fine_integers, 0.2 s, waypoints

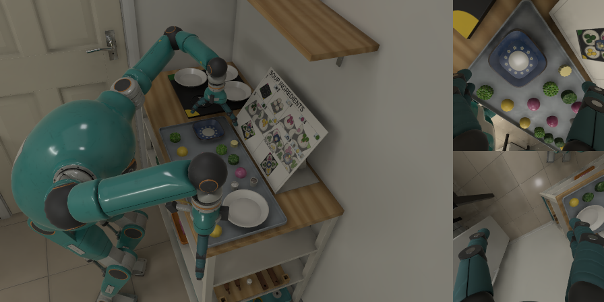R 469 -406 312, 0 0 -100, 0 100 0, 126, tips 0 -75 146, 12 74 147, -12 74 147. L 414 299 102, 0 1 -100, 95 -31 0, 126, tips 0 93 134, 12 -92 135, -12 -92 135. Base. Camera 513 -860 1039, -2 72 -69, 99 10 7
46929,-40649,31244,4,31378,45,12610,0,-7490,14558,1152,7364,14674,-1152,7364,14674,41440,29857,10188,-25371,-18410,-70,12610,0,9303,13390,1151,-9164,13481,-1152,-9217,13457,0,0,0

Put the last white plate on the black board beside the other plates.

46928,-40661,31215,10,31379,66,12610,0,-7487,14559,1152,7360,14675,-1151,7360,14675,43704,24618,10088,-25415,-18442,-52,12610,0,9242,13359,1152,-9172,13471,-1151,-9132,13424,-16,-1,1
